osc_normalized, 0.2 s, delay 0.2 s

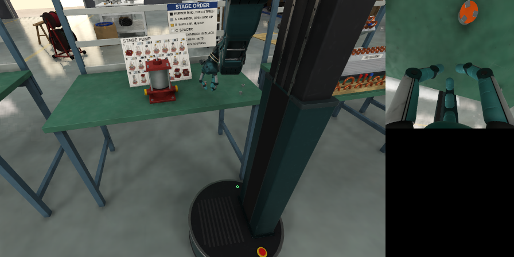R 58 -478 833, 0 -1 -100, -100 9 -1, 28, tips 0 -22 152, 20 11 152, -19 11 152. Base. Camera 278 517 1328, -9 -78 -62, -99 13 -3

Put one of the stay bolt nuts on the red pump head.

[-0.003, -0.002, 0.000, 0.000, 0.000, 0.000, 0.61, 0.000, 0.000, 0.000, 0.000, 0.000, 0.000, 0.000, 0.000, 0.000, 0.000, 0.000, -0.175]
